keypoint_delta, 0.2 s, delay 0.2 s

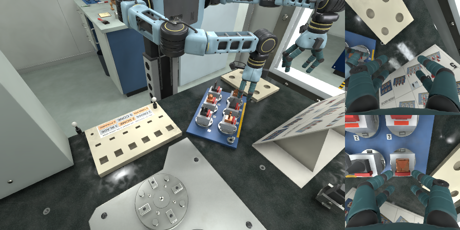R 304 461 581, 0 100 0, 42 0 91, 36, tips 18 -26 131, 19 26 131, -19 26 131, -19 -26 131. L 479 349 597, 0 100 0, 99 0 -11, 60, tips 19 38 131, 19 -38 131, -19 -38 131, -19 38 131. Base. Camera 548, -2 71 70, 100 2 0

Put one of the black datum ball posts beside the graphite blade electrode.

R441453497524501507492498507t500501500i500500500m500499500r500500500 L500500500496500501505500500t500500500i500500500m500499500r500500500 B500500500
